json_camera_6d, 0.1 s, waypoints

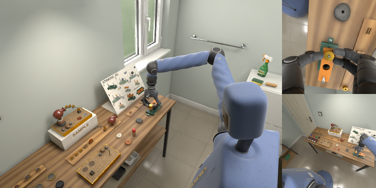R 78 99 1457, 1 82 58, -89 -26 38, 25, tips 0 -26 159, 15 21 159, -15 22 159. Base. Camera 995, 0 -82 -58
{"arm": {"position": [0.078, 0.099, 1.457], "rotation": [-0.458, 0.516, -0.724, -0.889, -0.259, 0.378], "gripper": 0.025, "thumb": [0.000, -0.026, 0.159], "index": [0.015, 0.021, 0.159], "middle": [-0.015, 0.022, 0.159]}, "base": [0.000, 0.000, 0.000]}

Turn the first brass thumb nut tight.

{"arm": {"position": [0.079, 0.097, 1.457], "rotation": [-0.067, 0.577, -0.814, -0.998, -0.033, 0.059], "gripper": 0.031, "thumb": [0.000, -0.027, 0.159], "index": [0.015, 0.025, 0.160], "middle": [-0.015, 0.025, 0.159]}, "base": [0.000, 0.000, 0.000]}
